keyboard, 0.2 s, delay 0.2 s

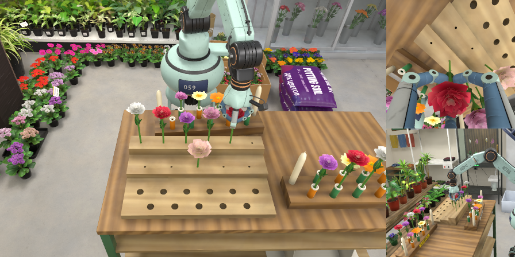R 157 642 716, 0 100 -1, -95 -1 -32, 11, tips 0 -14 132, 12 7 132, -11 7 132. Base. Camera 820, 2 69 73, 100 -3 0

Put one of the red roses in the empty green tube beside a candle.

> r23 x4
